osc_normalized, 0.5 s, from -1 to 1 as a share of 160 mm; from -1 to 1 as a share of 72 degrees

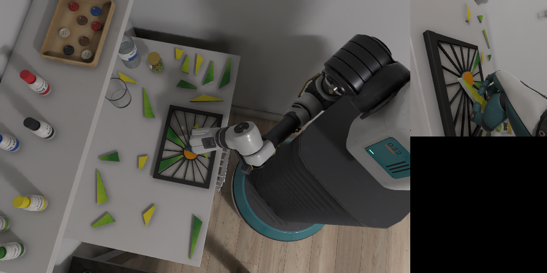R 287 -362 44, -12 -50 -86, 95 -31 4, 8, tips 18 30 107, 19 62 108, 6 45 63, -10 43 56, -22 42 51. Base. Camera 422 -156 1038, -15 -19 -97, -77 64 -1

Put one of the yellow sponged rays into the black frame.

[-0.271, -0.113, -0.036, -0.005, 0.008, -0.541, 1.00, 0.000, 0.000, 0.000, 0.000, 0.000, 0.000, 0.000, 0.000, 0.000, 0.000, 0.000, 0.000, 0.000, 0.000, 0.000, 0.000, 0.000, 0.000]
